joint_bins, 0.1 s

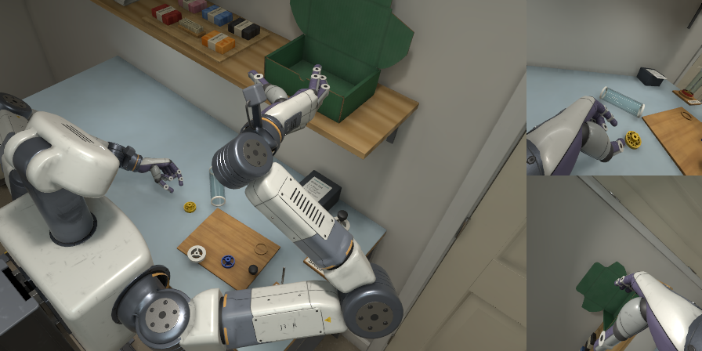R joints 100 45 -34 128 -126 93 -37, 453 -139 716, 63 78 0, 78 -63 -2, 96, tips 15 -12 123, 21 106 124, 4 106 125, -13 107 122, -28 104 102. L joints 74 78 -120 102 29 18 99, 460 292 63, 0 -78 -63, -100 0 0, 14, tips 15 -26 124, 15 -67 125, 6 -44 74, -10 -40 66, -22 -39 60. Torso joints 793. Camera -70 -534 1160, 52 43 -74, 67 -74 3

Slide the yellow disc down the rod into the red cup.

128 128 128 128 128 128 128 255 128 128 128 128 128 128 128 128 128 128 128 128 128 128 128 128 128 128 128 128 128 128 37 128 128 128 128 128 128 128 128 128 128 128 128 128 128 128 128
